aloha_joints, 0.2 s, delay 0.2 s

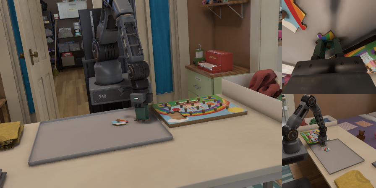R joints -16 33 124 -1 22 138, 426 99 23, 0 0 -100, -85 52 0, 27. Torso joints 485. Base. Camera 1554 -85 424, -95 16 -26, 19 98 -9
[-0.276, 0.579, 2.164, -0.017, 0.387, 2.408, 0.29, 0.485, 0.000, 0.000, 0.000]

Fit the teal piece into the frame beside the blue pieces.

[-0.281, 0.580, 2.164, -0.037, 0.383, 2.432, 0.00, 0.485, 0.000, 0.000, 0.000]
